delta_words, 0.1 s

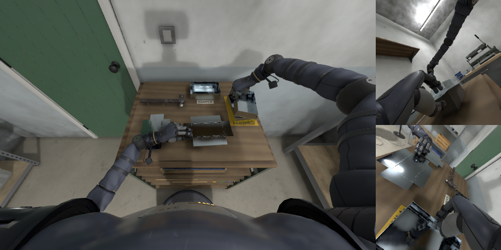R 267 494 503, 5 100 1, -100 5 7, 0, tips 14 38 124, 18 51 125, 5 51 124, -10 43 56, -22 42 51. L -2 531 297, 83 51 21, -49 86 -13, 24, tips 15 -27 125, 24 -66 126, 6 -66 125, -10 -40 66, -22 -39 59. Base. Head 0 56. Camera 614, 0 83 56, 100 0 0

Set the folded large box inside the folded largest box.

R left 1 down 14 tipaway 0t504527487i501485493m500492496r500500500l500500500 L right 0t500501500i500500500m500500500r500500500l500500500 B500500500 E500500
